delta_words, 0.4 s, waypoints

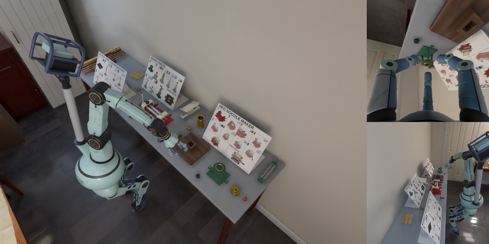R -34 1195 797, 53 84 -8, 64 -34 69, 43, tips 0 -29 147, 26 15 146, -25 15 146. Base. Camera 1396, -1 76 65, 100 2 0

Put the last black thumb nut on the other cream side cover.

R left 1 away 1 tipaway 0t500500500i499499500m500500499 B493462500
